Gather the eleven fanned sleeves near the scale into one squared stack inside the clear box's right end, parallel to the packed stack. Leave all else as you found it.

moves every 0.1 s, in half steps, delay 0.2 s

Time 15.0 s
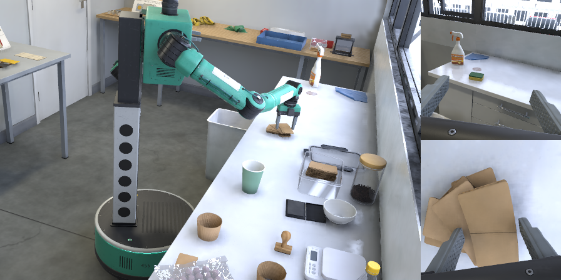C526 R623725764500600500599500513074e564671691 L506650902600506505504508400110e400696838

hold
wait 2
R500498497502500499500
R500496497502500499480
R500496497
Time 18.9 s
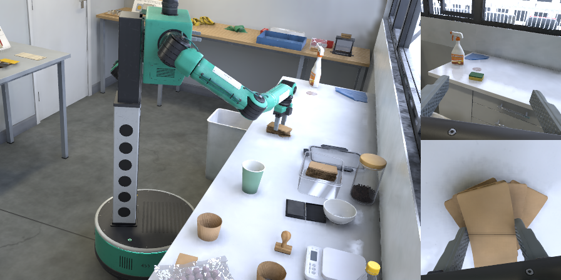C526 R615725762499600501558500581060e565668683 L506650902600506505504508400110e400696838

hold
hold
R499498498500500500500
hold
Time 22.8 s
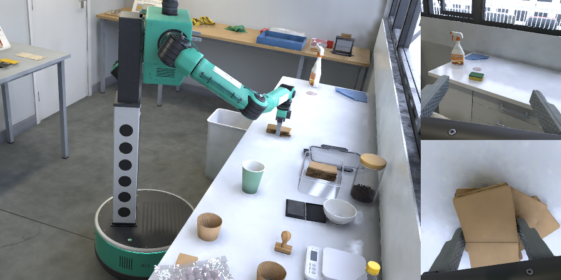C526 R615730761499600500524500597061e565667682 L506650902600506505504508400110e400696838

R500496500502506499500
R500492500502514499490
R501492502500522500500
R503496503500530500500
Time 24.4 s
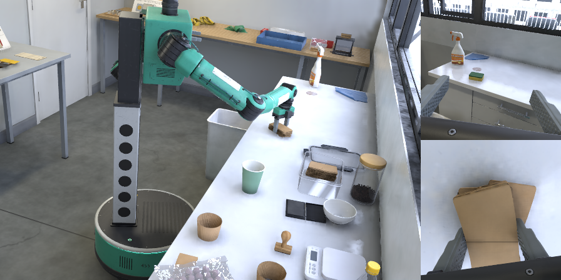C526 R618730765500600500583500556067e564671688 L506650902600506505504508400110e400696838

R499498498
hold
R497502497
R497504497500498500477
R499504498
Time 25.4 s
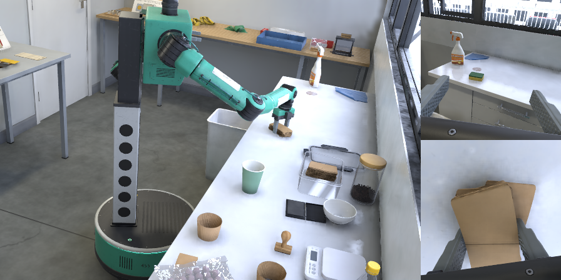C526 R618731765500600500583500555061e564671688 L506650902600506505504508400110e400696838

R504492502500524500500
R507496505500532500500
R508498507500534500500e495508519
R508498504499534498500
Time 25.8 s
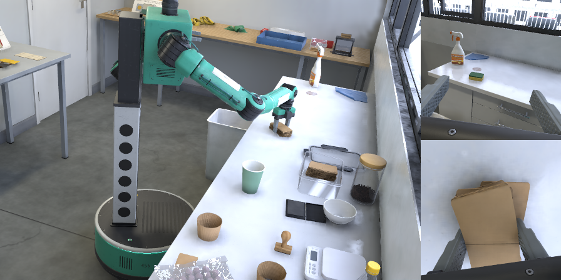C526 R619730765500600501590500544061e564671690 L506650902600506505504508400110e400696838

R504502502499528498500
R504504502500522500516
hold
hold
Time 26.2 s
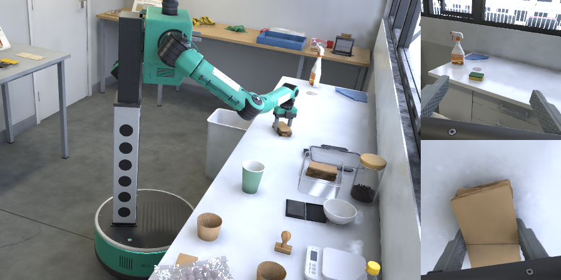C526 R621730767500600500597500524061e563673692 L506650902600506505504508400110e400696838

hold
hold
R497502497
R497504497
R497502497500498500500
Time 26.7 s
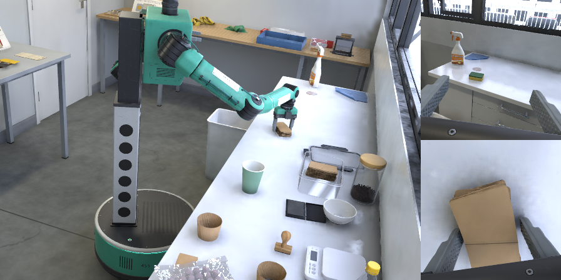C526 R621731767500600500598500519077e563673693 L506650902600506505504508400110e400696838

R499500498
R499498498
hold
hold
hold
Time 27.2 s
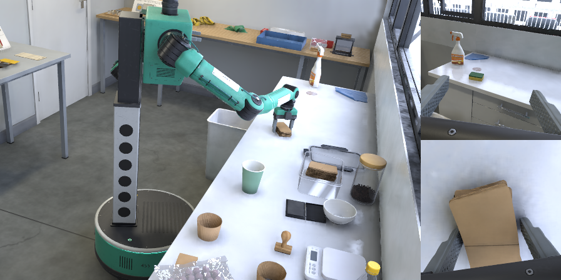C526 R621732767500600500598500520077e563673693 L506650902600506505504508400110e400696838

R499498498500500500473
hold
hold
hold
R497490497
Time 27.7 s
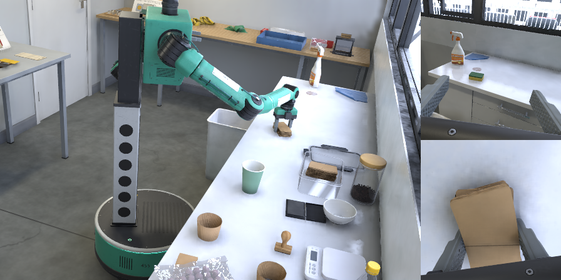C526 R621731767500600500598500520061e563673693 L506650902600506505504508400110e400696838

R499474498502500499500
R499452498
R497430500
R497410497
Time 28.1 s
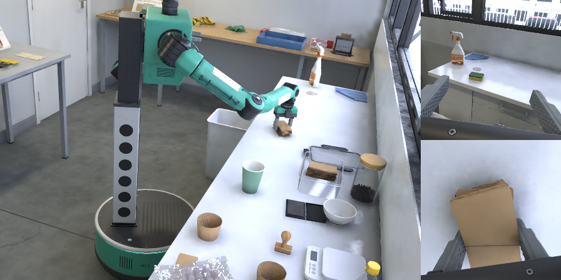C526 R621728767500600501598500520061e564672692 L506650902600506505504508400110e400696838

R499396493500504500500e518466493
R503410472498512501500e512474483
R505442442498524501500
R506470421500532500500
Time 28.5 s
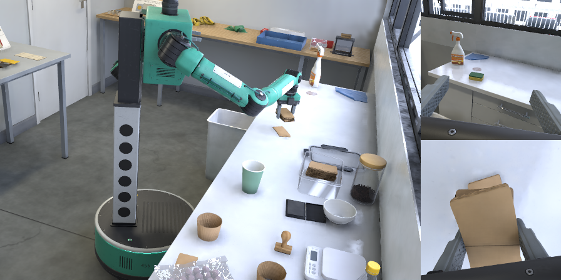C526 R621709766501600501598499518061e567666690 L506650902600506505504508400110e400696838

R507486413500536500500
R507492413500538500500
R506494415500538500500
R506494415500538500500e480508447
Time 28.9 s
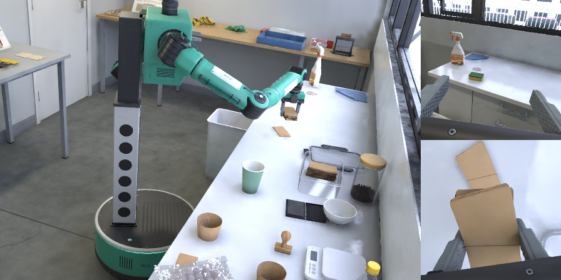C526 R623703750501600500600499494061e566665679 L506650901600506505504508400110e400696838

R507494413500536500500e479508448
R507494413500536500500
R507494413500538500500
R506494415498538501500
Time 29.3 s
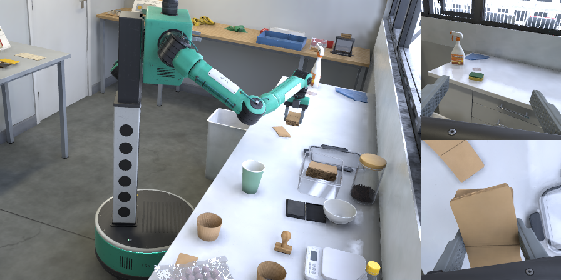C526 R624703732501600500594500467061e562666666 L506650902600506505504508400110e400696838

R505494414498536501500
R507492413500536500500
R508492414499538498500
R506494415499538498500e477500462
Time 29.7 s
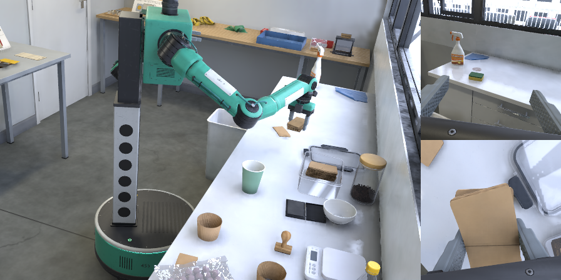C526 R626701713500600500582500442061e557666655 L506650901600506505504508400110e400696838

R506494415500536500500e477502465
R506494415500536500500
R506492415498536501500
R505494414498538501500
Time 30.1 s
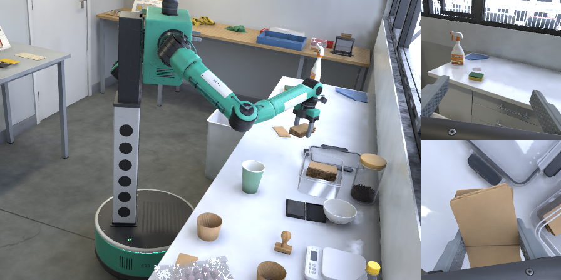C526 R628700695500600500563500422061e552665646 L506650901600506505504508400110e400696838

R506494415499538498500
R506492415499538498500
R506492415499536498500
R506492415500536500500
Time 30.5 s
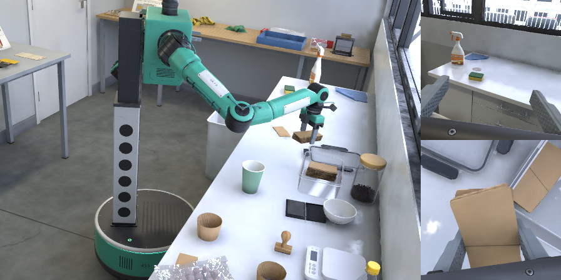C526 R630700677500600500539500408061e547663638 L506650901600506505504508400110e400696838

R506494415500536500500
R506492415499536498500e487494484
R506492415499538498500
R506494418500538500500
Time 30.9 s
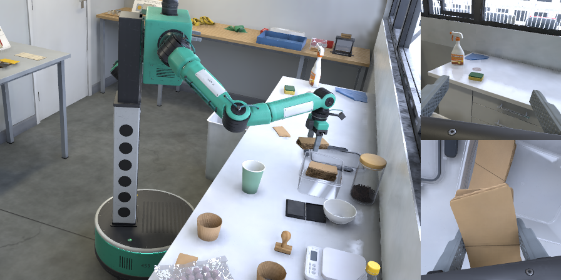C526 R632699658500600500512500401061e544661633 L506650901600506505504508400110e400696838

R506492418500536500500
R505492424499532498500
R504494435499528498500
R503494449497522500500
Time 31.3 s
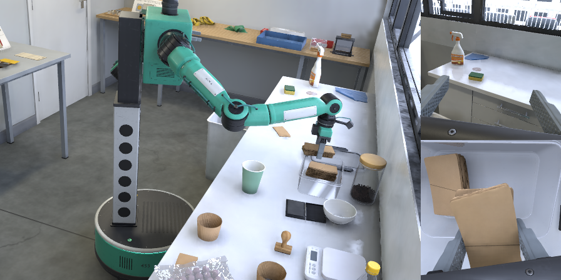C526 R634698641500600500485500401061e542658630 L506650901600506505504508400110e400696838

R503494462497518500500
R501496476500512500500
hold
hold
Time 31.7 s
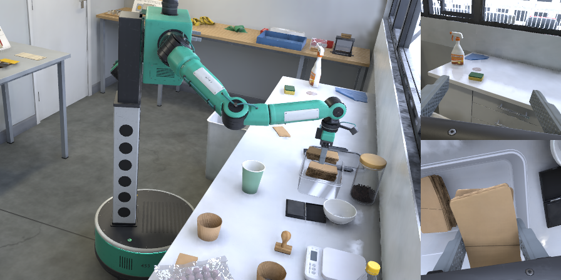C526 R635697630500600499470499405061e542656629 L506650901600506505504508400110e400696838

hold
hold
hold
R497496503
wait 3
R501506502
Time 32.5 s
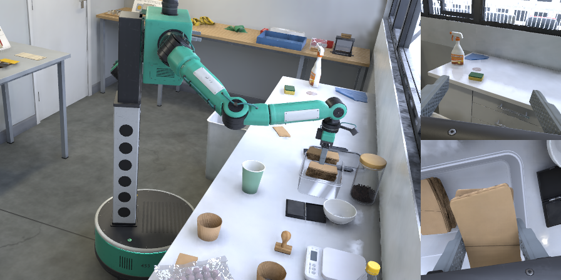C526 R635697630500600500469500405061e542656628 L506650901600506505504508400110e400696838

R506518501
R507532499
R507542499
R504556499
R503564500
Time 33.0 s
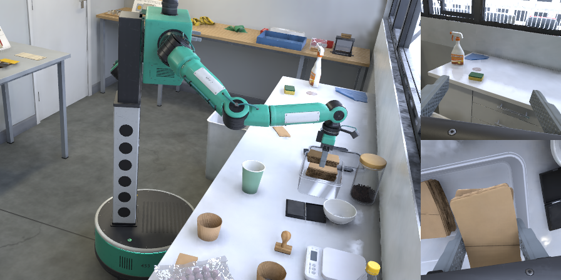C526 R636701630500600500469500405061e543657630 L506650901600506505504508400110e400696838

R500566500
R497564500
R496558501
R497550503
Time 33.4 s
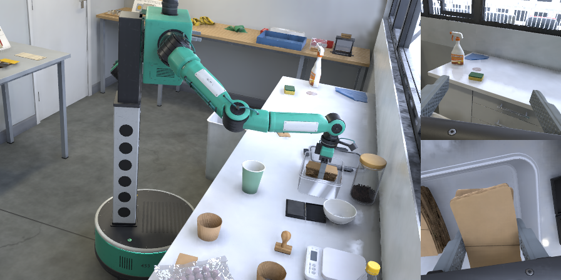C526 R637714629500600500469500405061e544661633 L506650901600506505504508400110e400696838

R498540501
R498532501
R497522500
R497514500
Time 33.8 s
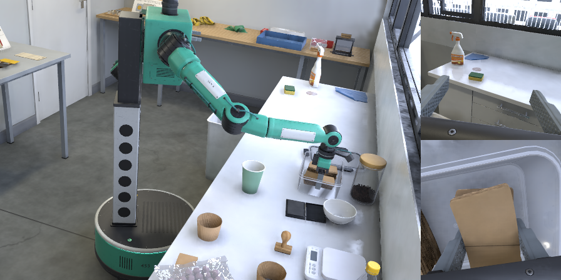C526 R637726630500600500469500405061e544664635 L506650901600506505504508400110e400695838

R497506500
R498500501
hold
hold
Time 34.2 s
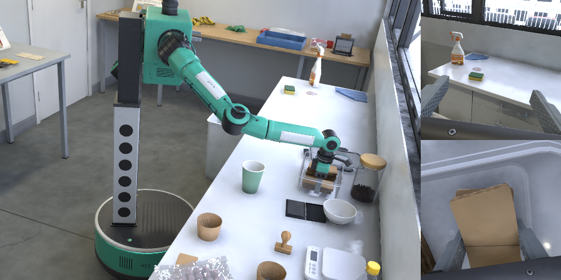C526 R637730629500600500469500405061e544665636 L506650901600506505504508400110e400696838

hold
R498500501
R498502501
R498504501
R497504500
R497504500
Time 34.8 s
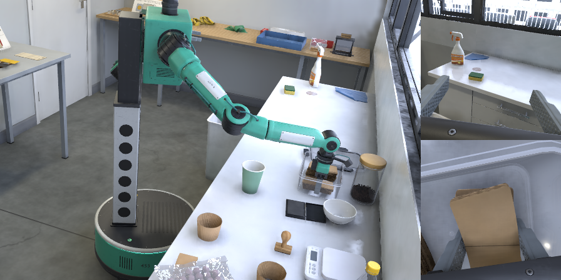C526 R637731630500600500469500405061e544665636 L506650901600506505504508400110e400696838

R497506500
R498498501
hold
hold
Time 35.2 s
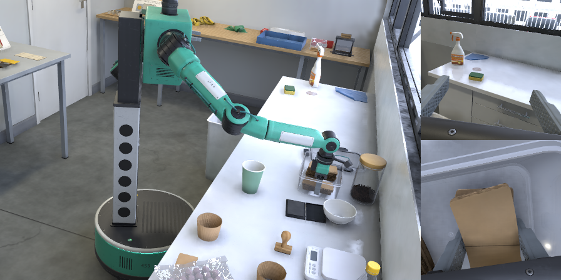C526 R637731630500600500469500405061e544665637 L506650901600506505504508400110e400695838

R497498500
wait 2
R497498500500500500510
R497498500500502500508
hold
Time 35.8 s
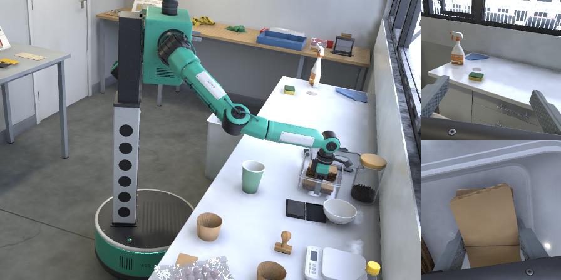C526 R637731630500600500469500405061e544665637 L506650901600506505504508400110e400696838

hold
R498496501
R498482501
R498464501
R497440500
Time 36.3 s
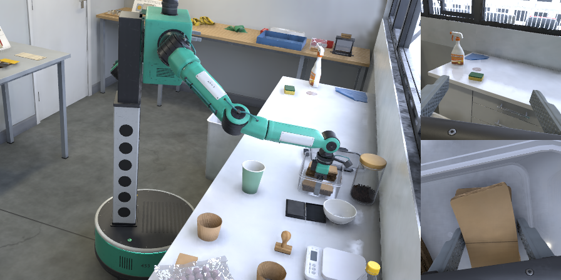C526 R637731630500600500468500405069e544665637 L506650901600506505504508400110e400696838

R497422500
R498404501
R498396504499498498500
R496404521497490497500
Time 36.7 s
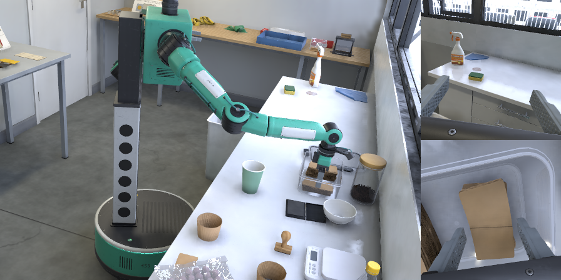C526 R637718629500600500468500405069e543660632 L506650901600506505504508400110e400696838

R494420541495484491500
R495448561493476488500
R492470570493472485503e482512491
R493482577492468483500e483518495
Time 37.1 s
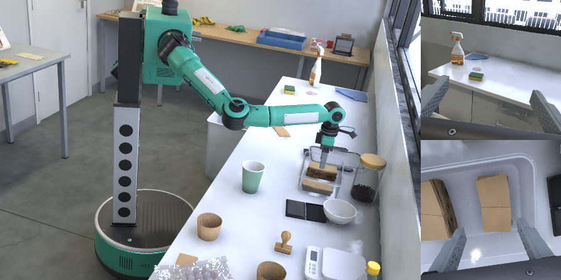C526 R636699635506600497476498403069e541656627 L506650901600506505504508400110e400696838

R493482577491468482504
R495482576492470483500
R492480576492470483500
R493480577492468483500
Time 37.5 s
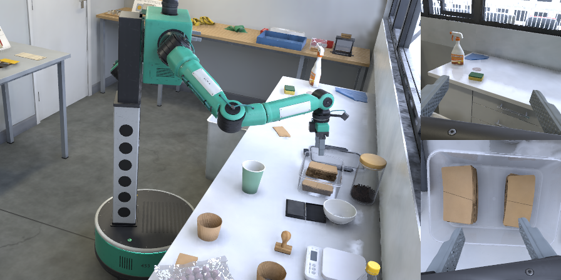C526 R636695649517598493496494400073e538659626 L506650901600506505504508400110e400695838

R493480577492468483503
R495480576492470483500
R493480577492470483500
R493480577491468482500
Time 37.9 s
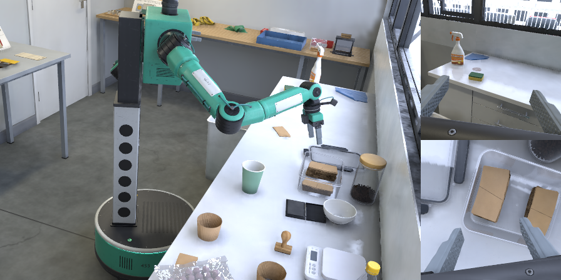C526 R634692666531595492517486402076e537660626 L506650901600506505504508400110e400695838

R493480580491468482500
R493480580492468483500
R493480580492468483504
R491482579492468483500
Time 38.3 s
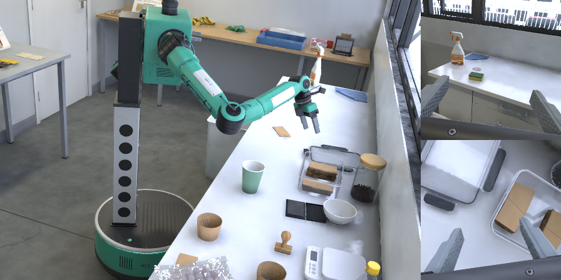C526 R633688682545589494537476410076e539661628 L506650901600506505504508400110e400695838

R490486580493468488500
R490500580492468496500
R490516577491468508500
R488526574491468515500
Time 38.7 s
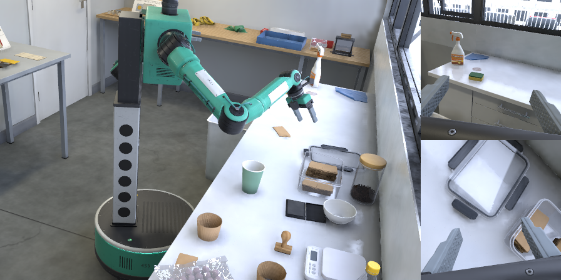C526 R632684700555584501554466423080e542663632 L506650901600506505504508400110e400695838

R486526573491468518500
R484528569490468516500
R486526568490470516500
R486528568491470518500
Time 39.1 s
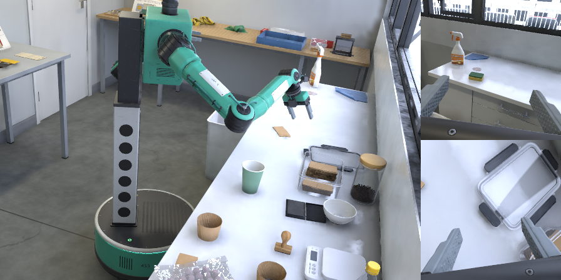C526 R630689716547588507573466440080e549664640 L506650901600507505504508400110e400695838

R487526570491470518500
R486528568490468516500
R486526568490468516500
R486528568491470518500
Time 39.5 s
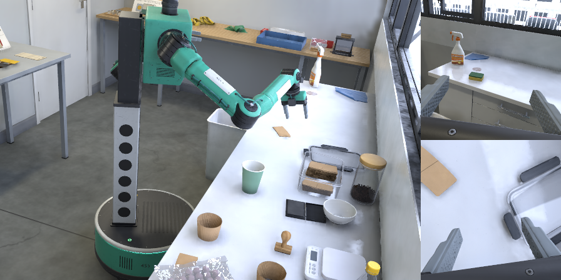C526 R627695731533594509588473461080e556664651 L506650901600506505504508400110e400695838

R486526568491470518500e527504568
R486526568490468516500e525504572
R486526568490468516500
R487524567490470516500
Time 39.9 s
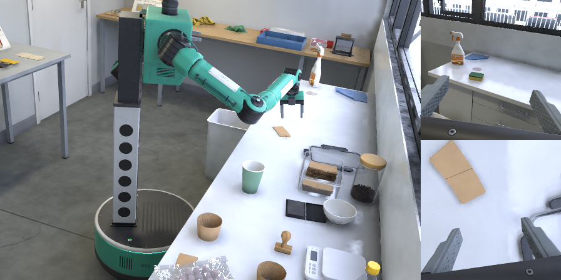C526 R624702746519598508597482485080e562664665 L506650901600506505504508400110e400695838

R485528564491470515500
R487542557493474513500
R490556544494478512497
R493566523
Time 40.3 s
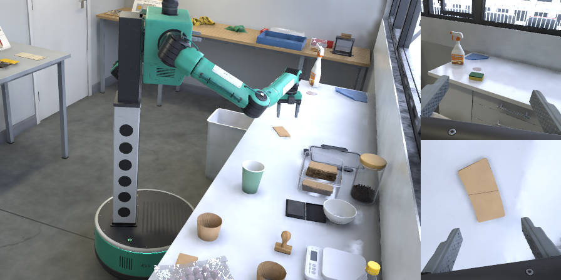C526 R622708760506600503599494509080e567664681 L506650902600507505504508400110e400696838

R498564507498496501500
R497552497
R497536497
R497520497
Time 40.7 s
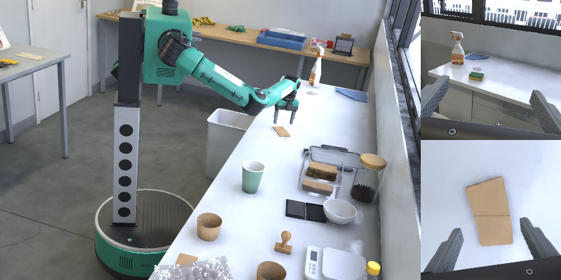C526 R621721767500600500598500519077e567666690 L506650902600506505504508400110e400696838

hold
hold
hold
hold
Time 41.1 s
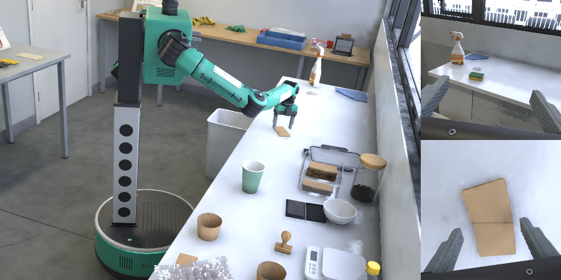C526 R620726767500600500598500519077e566668691 L506650902600506505504508400110e400696838

hold
R499498496
R501498494
R499498496
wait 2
